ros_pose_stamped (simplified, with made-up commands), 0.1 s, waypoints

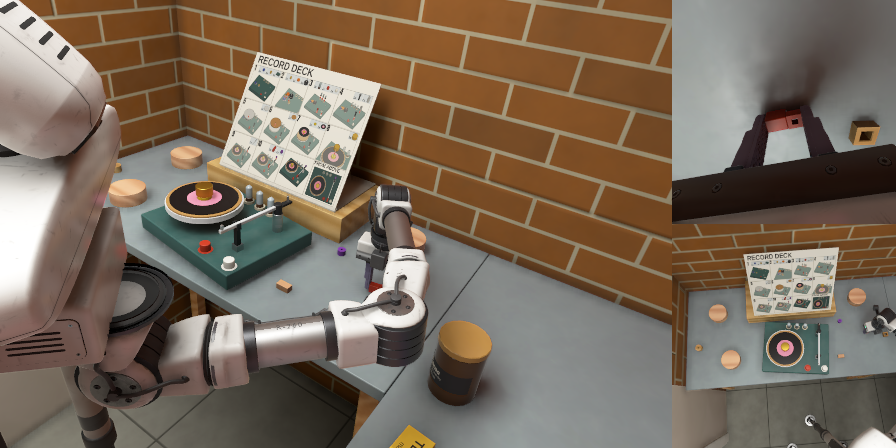R 710 325 20, 0 0 -100, 81 -59 0, 38. Base. Camera 370 -495 719, 23 82 -52, 97 -22 8
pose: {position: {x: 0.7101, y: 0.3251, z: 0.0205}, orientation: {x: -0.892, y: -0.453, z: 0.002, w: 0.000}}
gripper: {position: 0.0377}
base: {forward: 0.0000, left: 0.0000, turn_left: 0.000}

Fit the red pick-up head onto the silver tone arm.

pose: {position: {x: 0.7102, y: 0.3253, z: 0.0210}, orientation: {x: -0.893, y: -0.451, z: 0.002, w: 0.000}}
gripper: {position: 0.0278}
base: {forward: -0.0002, left: 0.0000, turn_left: 0.000}
